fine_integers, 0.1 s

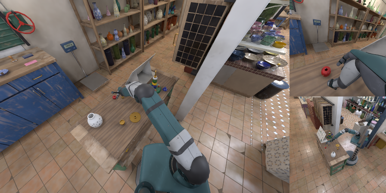R 590 526 96, -8 49 -87, 99 15 -1, 35, tips 15 12 125, 15 82 125, 6 44 74. Base. Head 7 52. Camera 15 182 846, 61 7 -79, 12 -99 0
58964,52645,9629,-17671,-20479,-4641,3520,1539,1240,12463,1521,8155,12550,622,4366,7422,0,0,0,1186,9030

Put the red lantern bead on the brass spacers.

59955,54544,7465,-17565,-20549,-4776,3510,1541,1212,12465,1525,8184,12560,623,4366,7433,0,0,1,1179,9029
